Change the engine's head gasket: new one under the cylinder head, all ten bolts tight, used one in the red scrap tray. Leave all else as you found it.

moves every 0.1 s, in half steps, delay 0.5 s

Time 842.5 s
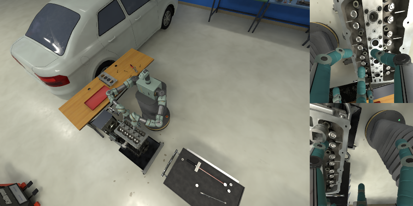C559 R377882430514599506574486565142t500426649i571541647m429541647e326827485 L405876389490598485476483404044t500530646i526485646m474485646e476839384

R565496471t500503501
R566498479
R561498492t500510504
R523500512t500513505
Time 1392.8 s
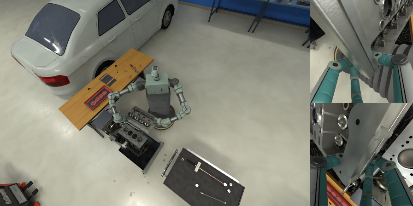C559 R368890424517590541442543431030t500467644i513512649m507517641e341819469 L467895413451576542438435545025t500523644i501485644m495477639e559835422

R493460491513500489500 L505446485501490510500
R493460491513502489500 L505446487501490510500
R505464506496500502500 L513476509498502500500
hold
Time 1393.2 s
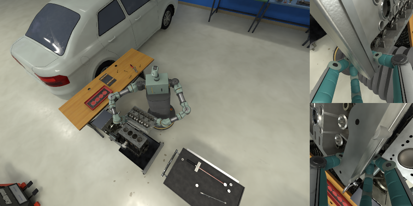C559 R367890423519588544442546433030t500467644i513512649m507517641e343819466 L466894411448575541438434542025t500523644i501485644m495477640e559836422

hold
R505462506498500500500
hold
hold
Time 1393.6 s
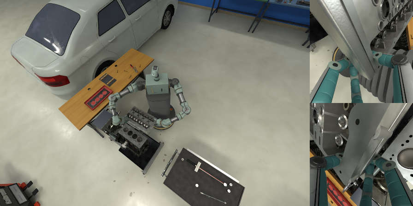C559 R366890421520586547443549434030t500467644i513513649m507517641e344819463 L465893410446574541438433540026t500523644i501485644m495477639e559836422

hold
L506452495
hold
hold
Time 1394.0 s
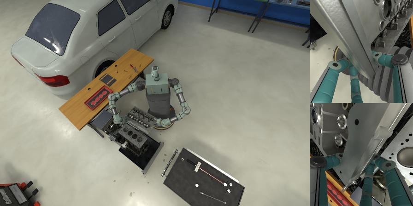C559 R367891423514590542441542431030t500467644i514512649m507517641e342819467 L466896412449576541438435543025t500523644i501485644m496477640e559836422

R497456492506502495500 L503450494503494506500
R495456486505502493500 L501450486
R492456481507502493500 L498448480505494508500
R490456479507502493500 L498446478505494508500
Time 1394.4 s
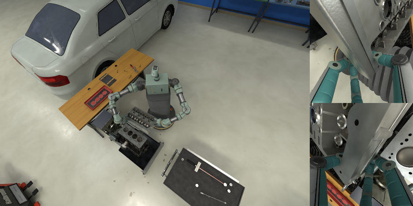C559 R367892423514590542441541431030t500467644i514512649m507517641e342819467 L466896412449576541438435543025t500523644i501485644m496477640e559836422

R490456481507502493500 L496446478505492508500
R488456483507502493500 L496444478503492508500
R490454483507504493500 L496444478503492508500
R490454483509502493500 L498444480
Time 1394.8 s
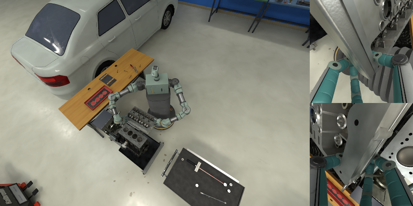C559 R367892422514589543441542431030t500467644i514512649m508517641e343819466 L466896412449576541437435543025t500523644i501485644m496477640e559836422

R490454483509502493500 L498444480503492510500
R488456483509502493500 L498444478503492510500
R488458483509504493500 L498444476503492510500
R488458483509504493500 L498444478503492510500
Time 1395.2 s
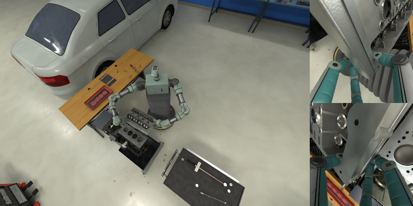C559 R364892419515588545441544432030t500467644i514512649m508517641e345819462 L463895408448575541437434541026t500523644i501485644m496477640e555836421

R488458485509502493500 L498444478503492510500
R488456485511502493500 L496442480503492510500
R489456487 L498442480503492512500
R489458489511502493500 L500442480e484500498
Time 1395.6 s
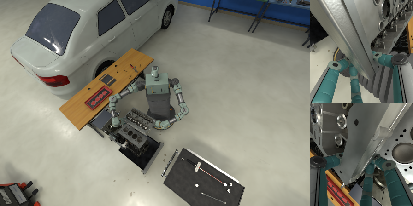C559 R363891416516587547441547434030t500467644i514512649m508517641e347819458 L462894405447574542437433539026t500523644i501484644m496477640e553836420

R493458495e533512454 L503444486501492510500
Re530510461
Re528502463 L510448495
Re528498463
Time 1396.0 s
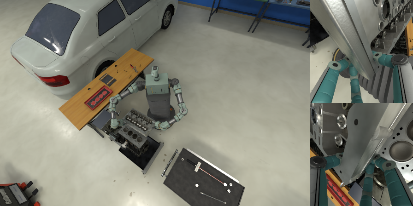C559 R361891413517586549441549435031t500467644i514512649m508517641e348820456 L460894402446573542437432537026t500524644i501484644m496477640e550836420

Re528496463
Re528496463
Re528496463
Re528496463
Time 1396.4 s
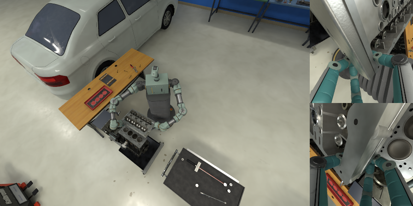C559 R359891411518585550441550436031t500467644i514512649m508517641e350822454 L458893400445573542436432536026t500524644i501484644m496477640e549837419

Re528496463
Re528496463 B504497499
Re528496463 B513491498
Re528496463 B525483497
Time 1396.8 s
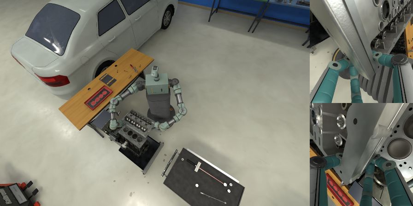C559 R359891411518585550441550436031t500467644i514512649m508517640e350822454 L458893400445573542437432536026t500524644i501484644m496477640e549837419

Re528496463 B533478496
Re527494465 B535477495
Re523492469 B529481496
Re521492472 B517488498
Re523492469
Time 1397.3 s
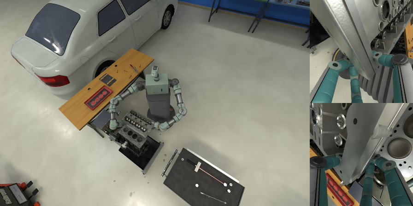C559 R358890410518585549441549436031t500467644i514512649m508517641e347822449 L457892399445573542437432537026t500524644i501484644m496477640e545838415

Re526496463
Re532500456
R540452536i452472454m514470476e537506448
R532466517e537506448
